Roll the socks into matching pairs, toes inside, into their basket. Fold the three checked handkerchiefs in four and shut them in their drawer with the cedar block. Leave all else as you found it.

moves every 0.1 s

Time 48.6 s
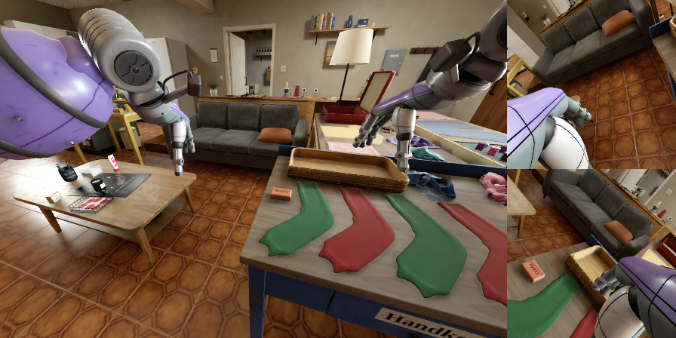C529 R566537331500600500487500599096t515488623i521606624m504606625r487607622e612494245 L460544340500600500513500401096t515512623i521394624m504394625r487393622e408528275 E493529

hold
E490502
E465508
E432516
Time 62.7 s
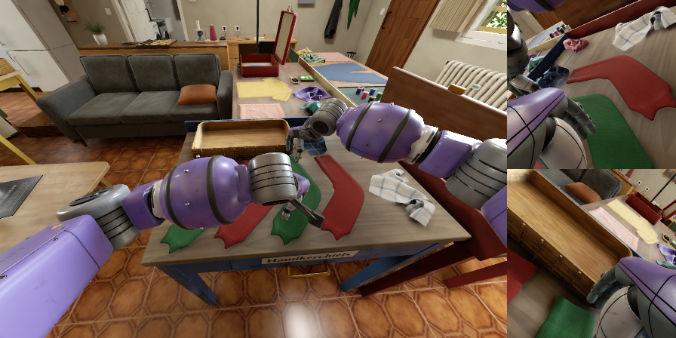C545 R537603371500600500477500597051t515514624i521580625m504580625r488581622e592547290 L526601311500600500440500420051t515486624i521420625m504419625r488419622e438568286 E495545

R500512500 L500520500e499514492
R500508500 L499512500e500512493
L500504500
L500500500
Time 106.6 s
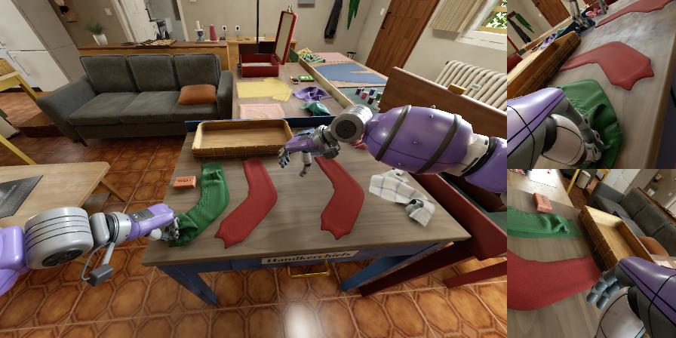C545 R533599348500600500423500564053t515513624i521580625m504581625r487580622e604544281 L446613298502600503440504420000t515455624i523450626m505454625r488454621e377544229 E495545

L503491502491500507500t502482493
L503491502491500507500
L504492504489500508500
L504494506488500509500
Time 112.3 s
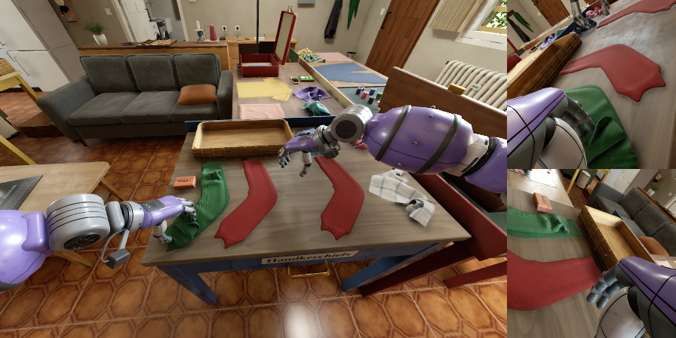C545 R533599348500600500423500564053t515513624i521580625m504581625r487580622e604544281 L450613303503600504440505420062t515492624i521415625m504415625r487414622e379548235 E495545

L501506500
L500504500
Lt500499500
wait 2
Lt500498500i499501500
Lt500494500i500506500m500505500r500505500
L499502500501500499500
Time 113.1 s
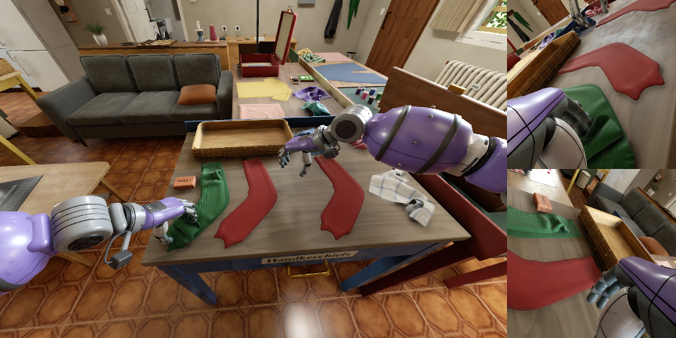C545 R533599348500600500423500564053t515513624i521580625m504581625r487580622e604544281 L450614303503600504440505420060t515492624i521416625m504416625r487415622e379549235 E495545

Li500506500r500505500
Lt500495500i500505500m500505500r500505500
Lt500495500i500505500m500505500r500505500
L500502500501500499500i500505500m500505500r500505500
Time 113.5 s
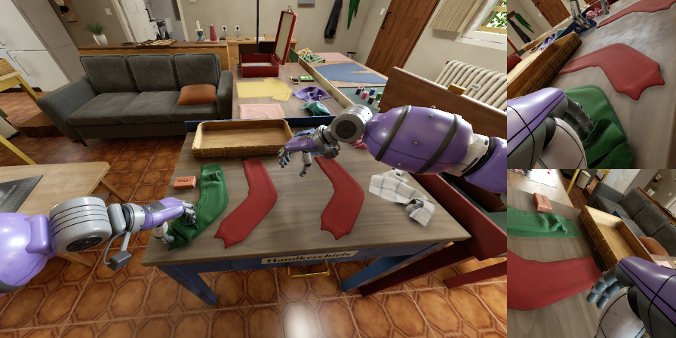C545 R533599348500600500423500564053t515513624i521580625m504581625r487580622e604544281 L450614303504600505440506420050t515488624i521423625m504422625r487422622e379549235 E495545

Lt500495500i500504500m500505500r500505500
Lt500495500i500504500m500505500r500505500
Li500504500m500505500r500506500
L499503500501500499500t501495500i500504500m500505500r500506500
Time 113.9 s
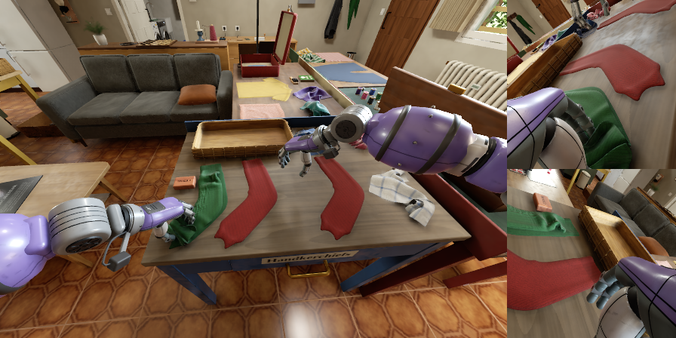C545 R533599348500600500423500564053t515513624i521580625m504581625r487580622e604544281 L450614304504600505440507420041t514484624i521428625m504428625r487428622e379549234 E495545

Li500504500m500505500r500506500
Lt500495500i500504500m500505500r500506500
L500503500t500495500i500504500m500505500r500506500
L500503500501500499500i500504500m500505500r500506500
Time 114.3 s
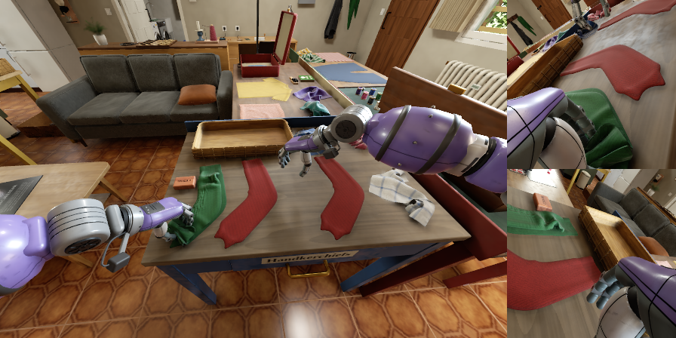C545 R533599348500600500423500564053t515513624i521580625m504581625r487580622e604544281 L450614304505600506440508420033t515481624i521433625m504433625r487435622e378549234 E495545

Lt500495500i500504500m500505500r500506500
Li500504500m500505500r500506500
Lt501495500i500504500m500505500r500506500
L500503500501500499500t501495500i500504500m500505500r500506500
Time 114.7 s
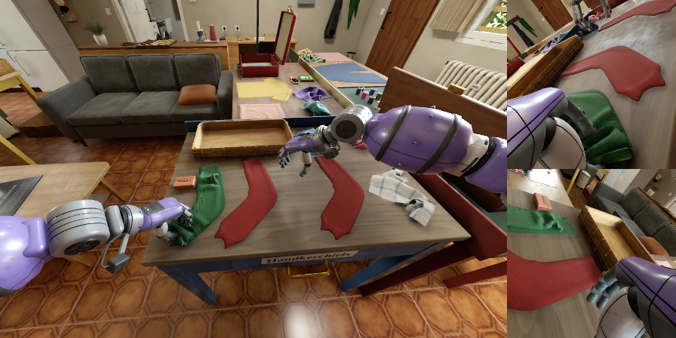C545 R533599348500600500423500564053t515513624i521580625m504581625r487580622e604544281 L450614304506600507440509420024t514477624i521437625m504439625r487443622e378549234 E495545

Lt501495500i500504500m500505500r500506499
Lt500495500i500504500m500505500r500506499
L499503500t500495500i500505500m500505500r500506500
Lt500495500i500505500m500506500r500505500
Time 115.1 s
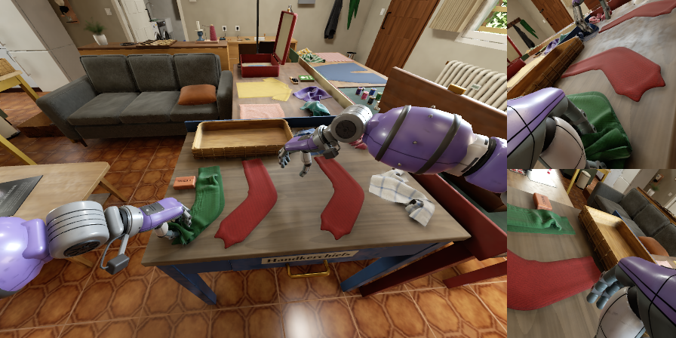C545 R533599348500600500423500564053t515513624i521580625m504581625r487580622e604544281 L450614304506599508440510421015t515473624i521442625m504444626r487449622e378549233 E495545

Lt500494500i500505500m500506500
Lt500494500i500506500m500506499
Lt500498500i500506499m500504499
L499503499i500508499m500501499
